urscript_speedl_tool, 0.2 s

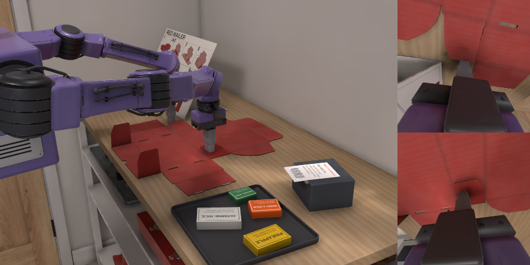R 14 574 1248, 0 100 0, 89 0 46, 0. L -119 580 1505, 0 100 1, -89 1 -46, 0. Base. Camera 596, -1 39 92, 100 3 0

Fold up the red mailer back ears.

speedl(in_tool([0.000, 0.000, 0.000, 0.00, 0.00, 0.00]), a=5) # right
rq_move(255) # right
speedl(in_tool([0.025, 0.000, -0.067, 0.00, 0.00, 0.00]), a=5) # left
rq_move(254) # left
set_base([0.000, 0.000, 0.00])
